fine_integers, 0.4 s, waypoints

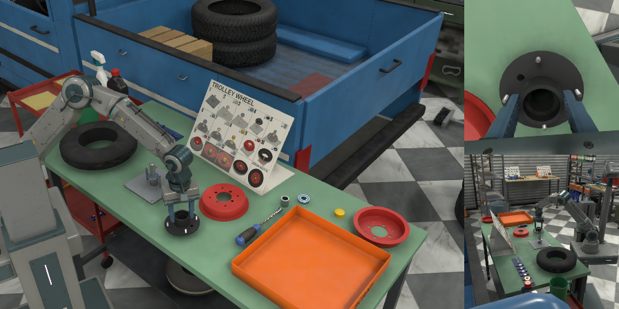R -289 -423 931, 0 1 -100, 21 98 0, 52. Base. Camera -1312 23 1939, 70 -43 -57, -52 -85 1
-28884,-42310,93106,-3362,-31189,-72,5166,0,0,0

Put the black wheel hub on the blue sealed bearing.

-26079,-42450,99695,-3327,-31156,-16,4008,13,-1,-5
